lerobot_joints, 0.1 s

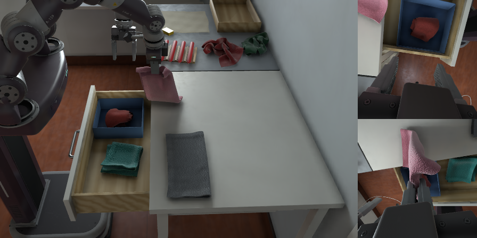R joints -24 33 7 86 15 49 18, 477 50 342, 1 23 -97, -6 -97 -23, 8. L joints 21 16 22 116 23 37 -133, 347 245 273, -5 -28 -96, -100 3 4, 69. Torso joints 678. Base. Camera 493 -956 1015, 5 74 -67, 100 -5 2
{"right_j1.pos": -24.4, "right_j2.pos": 32.7, "right_j3.pos": 7.3, "right_j4.pos": 86.0, "right_j5.pos": 15.5, "right_j6.pos": 49.0, "right_j7.pos": 18.1, "right_grip.pos": 9, "left_j1.pos": 21.4, "left_j2.pos": 15.9, "left_j3.pos": 21.8, "left_j4.pos": 116.2, "left_j5.pos": 23.3, "left_j6.pos": 37.0, "left_j7.pos": -132.6, "left_grip.pos": 73, "t1.pos": 678.3, "forward.pos": 0.0, "left.pos": 0.0, "turn_left.pos": 0.0}

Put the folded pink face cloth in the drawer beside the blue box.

{"right_j1.pos": -25.8, "right_j2.pos": 27.5, "right_j3.pos": 7.7, "right_j4.pos": 90.5, "right_j5.pos": 15.1, "right_j6.pos": 48.9, "right_j7.pos": 21.3, "right_grip.pos": 4, "left_j1.pos": 21.4, "left_j2.pos": 15.9, "left_j3.pos": 21.8, "left_j4.pos": 116.2, "left_j5.pos": 23.4, "left_j6.pos": 37.0, "left_j7.pos": -132.6, "left_grip.pos": 73, "t1.pos": 678.3, "forward.pos": 0.2, "left.pos": -0.3, "turn_left.pos": 0.0}
